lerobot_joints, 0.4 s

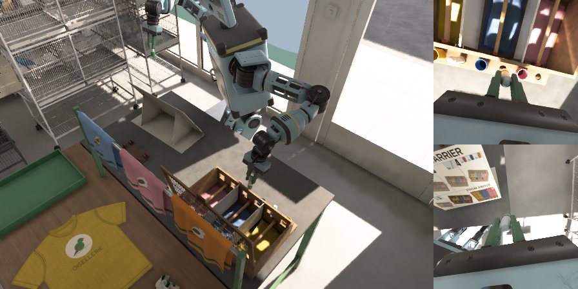R joints 138 67 -107 123 105 -81 20, 396 -284 364, 22 16 -96, 58 -82 0, 21. L joints 104 138 -106 122 78 -63 16, 123 625 154, 22 11 -97, 50 -87 2, 21. Torso joints 497. Base. Camera 514 1390 1242, -20 -67 -72, -96 29 0
{"right_j1.pos": 138.2, "right_j2.pos": 67.5, "right_j3.pos": -107.4, "right_j4.pos": 123.2, "right_j5.pos": 104.8, "right_j6.pos": -81.4, "right_j7.pos": 19.7, "right_grip.pos": 19, "left_j1.pos": 103.7, "left_j2.pos": 137.8, "left_j3.pos": -106.2, "left_j4.pos": 121.8, "left_j5.pos": 77.9, "left_j6.pos": -63.4, "left_j7.pos": 16.2, "left_grip.pos": 19, "t1.pos": 497.3, "forward.pos": 0.0, "left.pos": 0.0, "turn_left.pos": 0.0}

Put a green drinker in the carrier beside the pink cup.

{"right_j1.pos": 138.4, "right_j2.pos": 67.5, "right_j3.pos": -107.3, "right_j4.pos": 123.2, "right_j5.pos": 104.9, "right_j6.pos": -81.5, "right_j7.pos": 19.7, "right_grip.pos": 15, "left_j1.pos": 106.7, "left_j2.pos": 135.4, "left_j3.pos": -116.4, "left_j4.pos": 117.8, "left_j5.pos": 72.3, "left_j6.pos": -56.6, "left_j7.pos": 17.1, "left_grip.pos": 15, "t1.pos": 496.7, "forward.pos": 0.1, "left.pos": -0.1, "turn_left.pos": 0.0}
